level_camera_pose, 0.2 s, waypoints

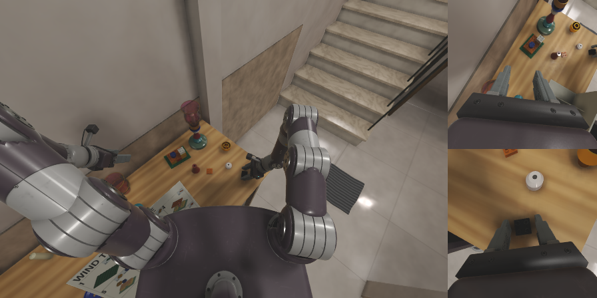R 111 867 392, -57 82 8, 14 0 99, 51. L -398 586 338, 19 84 51, 93 1 -37, 48. Base. Camera 892, 0 85 53, 100 0 0
R528717348443582508514500599051 L400646335519584551593501463048 B500500500

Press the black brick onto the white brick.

hold
